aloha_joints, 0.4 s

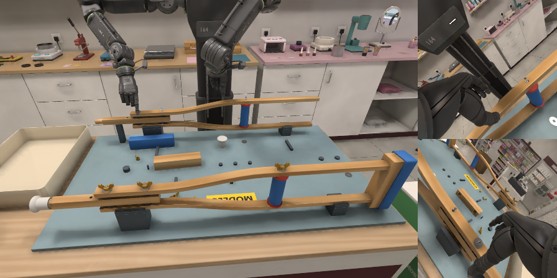R joints 3 94 -40 126 37 -29 50, 389 -344 167, 0 0 -100, 96 26 0, 60, tips 13 -10 103, 13 89 104, 5 37 62, -8 34 56, -18 33 50. L joints 107 -11 -143 74 164 -80 -139, 391 -13 218, -8 9 -99, 99 -9 -9, 40, tips 12 -13 104, 17 -66 106, 3 -66 106, -11 -67 102, -23 -68 92. Torso joints 921. Base. Camera 1207 -118 551, -83 5 -55, 7 100 -1
[1.876, -0.192, -2.489, 1.291, 2.856, -1.400, -2.434, 0.50, 0.012, -0.013, 0.104, 0.017, -0.066, 0.106, 0.003, -0.066, 0.106, -0.011, -0.067, 0.102, -0.023, -0.068, 0.092, 0.061, 1.637, -0.694, 2.205, 0.648, -0.501, 0.872, 0.75, 0.013, -0.010, 0.103, 0.013, 0.089, 0.104, 0.005, 0.037, 0.062, -0.008, 0.034, 0.056, -0.018, 0.033, 0.050, 0.921, 0.000, 0.000, 0.000]

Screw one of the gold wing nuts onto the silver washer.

[1.876, -0.192, -2.489, 1.290, 2.856, -1.401, -2.434, 0.51, 0.013, -0.012, 0.104, 0.017, -0.066, 0.106, 0.003, -0.066, 0.106, -0.011, -0.066, 0.102, -0.023, -0.068, 0.092, 0.157, 1.441, -0.584, 2.150, 0.717, -0.816, 0.817, 0.46, 0.013, 0.003, 0.105, 0.013, 0.067, 0.105, 0.005, 0.036, 0.062, -0.008, 0.034, 0.055, -0.018, 0.033, 0.049, 0.921, 0.000, 0.000, 0.000]
